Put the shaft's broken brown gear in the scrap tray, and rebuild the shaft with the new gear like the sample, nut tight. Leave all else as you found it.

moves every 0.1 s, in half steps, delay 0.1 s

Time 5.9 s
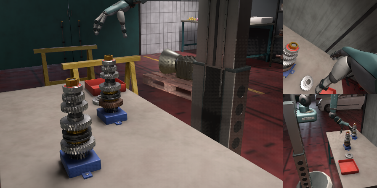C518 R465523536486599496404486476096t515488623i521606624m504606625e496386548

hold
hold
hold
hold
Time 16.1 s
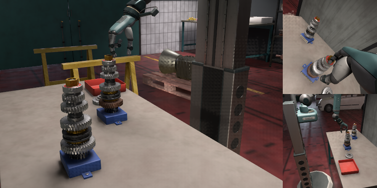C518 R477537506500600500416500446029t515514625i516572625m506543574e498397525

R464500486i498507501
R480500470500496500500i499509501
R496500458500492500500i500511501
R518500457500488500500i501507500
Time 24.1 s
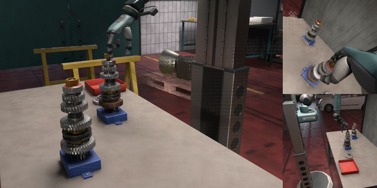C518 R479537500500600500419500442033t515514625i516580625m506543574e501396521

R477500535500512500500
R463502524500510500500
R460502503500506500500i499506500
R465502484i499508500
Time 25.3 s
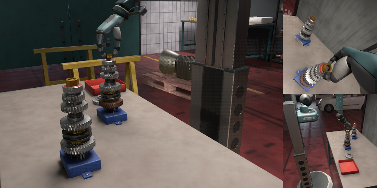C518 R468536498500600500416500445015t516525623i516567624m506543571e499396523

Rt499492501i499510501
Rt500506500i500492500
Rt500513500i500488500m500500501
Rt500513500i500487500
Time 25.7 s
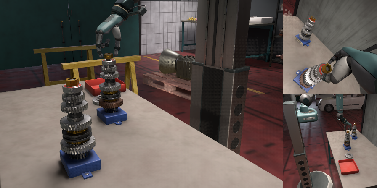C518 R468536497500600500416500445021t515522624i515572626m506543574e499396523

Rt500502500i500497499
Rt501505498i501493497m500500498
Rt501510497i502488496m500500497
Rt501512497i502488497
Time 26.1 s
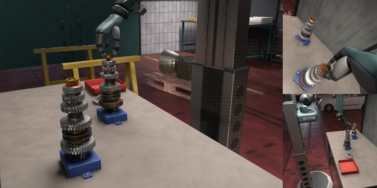C518 R468536497500600500416500445013t515527624i515566625m506544573e499396523

Rt501512497i502488497m500500497
Rm500500497
Rm500500497
Rm500500497
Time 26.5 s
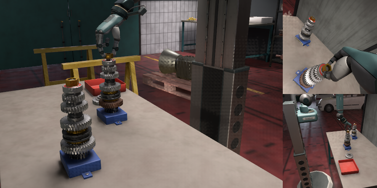C518 R468536497500600500416500445012t515527624i516566625m506544569e499396523

R500498500
R500488500m500500497
R500482500
R500486500m500500497
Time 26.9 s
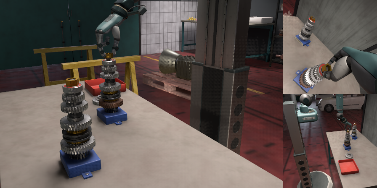C518 R468535497500600500416500445012t515527624i516566625m506544566e500394524

hold
hold
R502496499500498500500m500501499
R506480499
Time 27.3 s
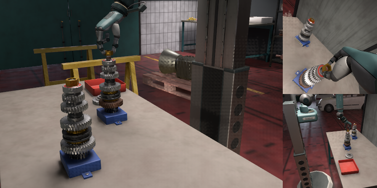C518 R468534497500600500417500445012t515527624i516566625m507544564e501394524

R512466497500498500500
R529470490500494500500
R548480483500488500500
R548492483500488500500
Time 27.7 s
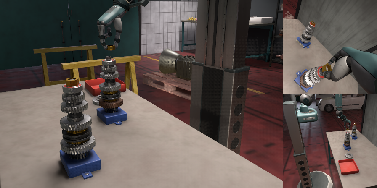C518 R472528496500600500419500442013t515527624i516566625m506545563e506388524

R542504484500490500500
R548522483500490500500
R555540479500486500500
R558560477500486500500
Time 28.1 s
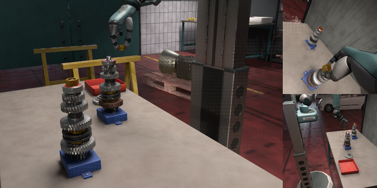C518 R483530492500600500424500435013t515527624i516566625m506545563e508391517

R557576478500486500500
R552586481500486500500
R546590484500488500500
R545592485499488498500
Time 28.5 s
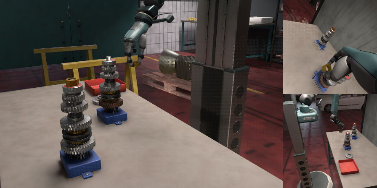C518 R494548488500600500432500427013t515527624i516566625m506545563e506410505

R544592483499490498500
R540588485500490500500t502512497
R535584489500490500500
R529578490500492500500
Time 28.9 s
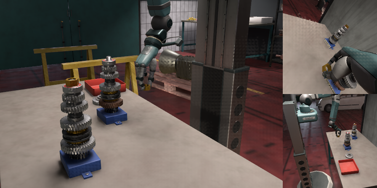C518 R503568485500600500438501422013t515527624i516566625m506545563e508430497

R524572490498492501500
R519570493498494501500
R514570496500496500500
R508560498
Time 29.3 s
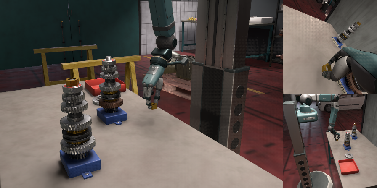C518 R508584484500600500442500419013t516527624i516566625m506545563e511447494

R503548501
R500536500
R500526500t501509498i501491498
Rt500503499i500497499
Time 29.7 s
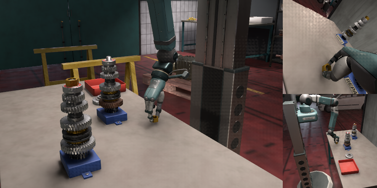C518 R508594483500600500442500418013t516527624i516566625m506545563e512456495

Rt500499500i500501500
Rt500497500i500503500
Rt500495500i500505500
Rt500482500i500517500m500499505
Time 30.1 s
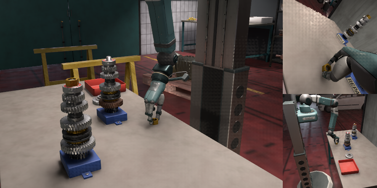C518 R508595483500600500442500418017t516525624i515569625m506545563e512456495

R500496500t500479500i500520500m500500506
R500482500t500484500m500500506
R500468500m500500506
R500462500m500499505
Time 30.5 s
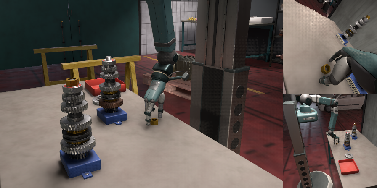C518 R508592483500600500442500418046t515505624i515588625m506544569e512452495

R500466500
R500480500
hold
hold
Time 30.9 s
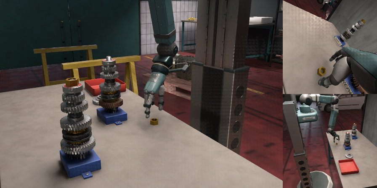C518 R508587483500600500442500418047t516504624i515589625m506543574e511448494

hold
Ri500501500m500500501
Rt499496501i501505501m499501512
Rt500490500i503511500m498513534
Rt500486499i505514499m498544547
Rt500488498i505511498m499558537
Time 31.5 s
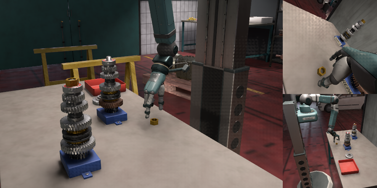C518 R508587483500600500442500418060t515497625i517597626m505548598e511448494

Rm500549517
Rm500526502
Rm500510500
Ri500503499
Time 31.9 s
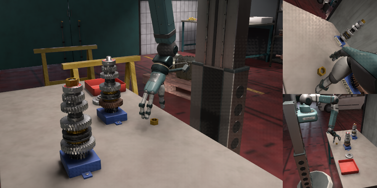C518 R508587483500600500442500418096t515488623i521603625m504604625e511448494

hold
hold
R487480501500504500500t500516501i500489500m500488499
R473458502500508500500m500488500
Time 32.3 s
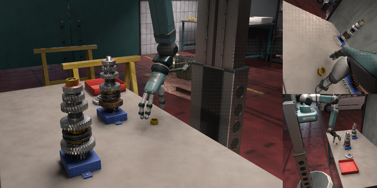C518 R508586483500600500442500418096t515488623i521604625m504606626e511446495

R457438502500510500500t500514501i500488500m500489500
R445422505500512500500t500499500i500499500m500499500
R439412506500514500500t500511501i500493501m500494500
R436410506500514500500t500504500i500495500m500496500
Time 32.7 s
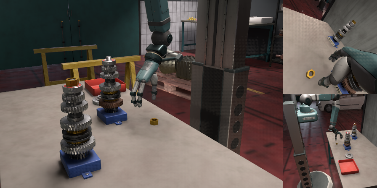C518 R498571484500600500435500424076t515502625i521592626m504595625e505429500

R436410506500514500500t500502500i500497500m500495500
R436412506500512500500t500498500m500499500
R438418509500512500500t501516499i500490500m500493500
R441428514500512500500t500500499i500499500m500497500
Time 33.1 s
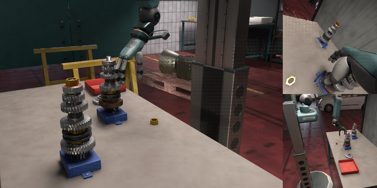C518 R484552485500600500428500431067t515507625i521587626m504590625e503409509

R447444517500512500500t501511499i500491499m500494499
R455460522502510499500t500492500i500505500m500501500
R460480531502512499500t500494500i500504500
R462498539500514500500i500506500
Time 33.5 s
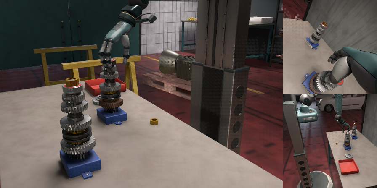C518 R474541489500600500422500437056t516513625i521583626m504585625e501400517

R468508540500512500500
R475510536501510502500
R485506523
hold
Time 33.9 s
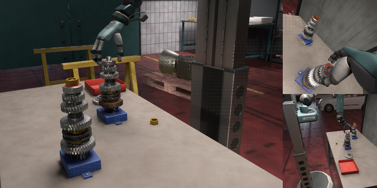C518 R468542497500600500417500444064t515507624i521587625m504587625e497402521

hold
Rt500505500i500495500m500495500
hold
Rt500505500i500495500m500495500
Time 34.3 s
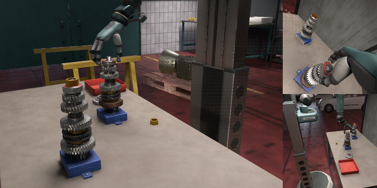C518 R468542497500600500417500444060t515509625i521584625m504584626e497402521

Rt500504500i500495500m500495500
Rt500504500i500495500m500495500
Rt500504500i500495500m500495500
Rt500504500i500495500m500495500
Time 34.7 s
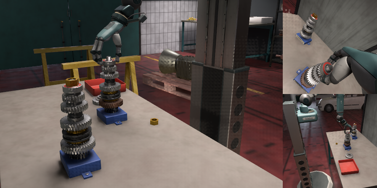C518 R468542497500600500417500444049t515514625i521578626m505578626e497402521

Rt500504500i500495500m500495500
Rt500499500i500499500m500498500
Rt501514498i500491499m500496499
Rt502530493i500482496m500491497
Rt503541486i499475492m500487495
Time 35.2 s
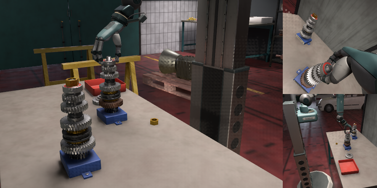C518 R468542497500600500417500444043t515516624i521574626m504575626e497402521

Rt503539487i499475492
R500500500t504540486i499472491m500485495
hold
hold
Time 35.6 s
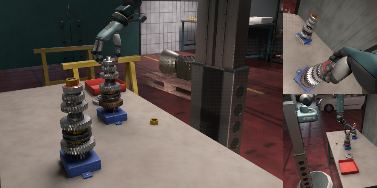C518 R468542497500600500417500444041t515518624i522574625m504574625e497402521

hold
R500490500
R500478500
R500470500
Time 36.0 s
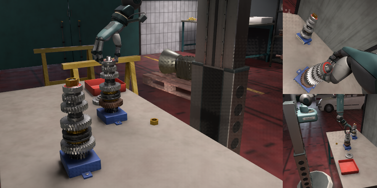C518 R468541497500600500417500444041t515518624i522574625m504574625e498400522

R500468500
R500472500
R500478500
R500486500
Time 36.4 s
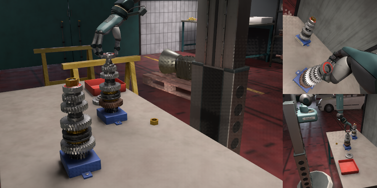C518 R468535497500600500417500444041t515518624i522574625m504574625e500395523

hold
hold
hold
R500476500t504537487i498474492m501487496
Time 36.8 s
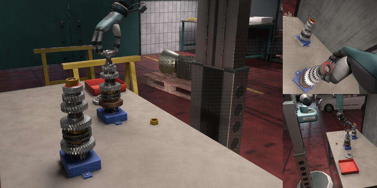C518 R468534497500600500417500444041t515518624i522574625m504574625e501394524

R502454496t504532490i498478494m501488497
R512446481500496500500t503529492i498480495m501490498
R519450465500490500500t503526494i498482496m501491498
R522470459500488500500t502525494i498483496
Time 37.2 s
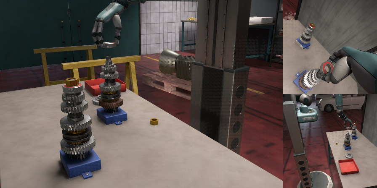C518 R470524493500600500419500441041t516518624i521574625m504574625e507385525

R521492457500488500500t502523495i499484496m501492498
R525508452500488500500t501522495
R532518444500486500500i499485497
R540534430500482500500t501521496m500493498
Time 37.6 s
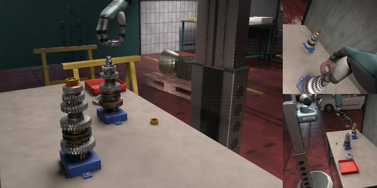C518 R475525483500600500425500433042t516517624i521574625m504574625e511387519

R545548420500480500500
R544560418500480500500
R542568422500482500500t501521496i500486497
R544572425498482501500
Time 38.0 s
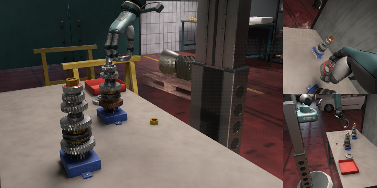C518 R484537466500600501436501423042t516517624i521574625m504573625e513399506

R545572427498482501500
R543574428500484500500t500521496
R540574427500484500500
R540574427498486501500
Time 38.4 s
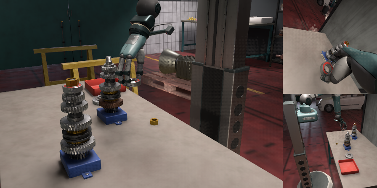C518 R493554450500600501447501415042t515517624i521574625m504573625e517416495

R541574429497486499500
R541574432500486500500
R537572436500488500500
R531568447498490501500
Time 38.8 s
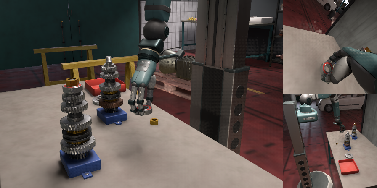C518 R501570435500600501456501410042t515517624i521574625m504573625e523434487

R525566455498492501500
R521568464497494499500
R516570472497496499500
R509564483
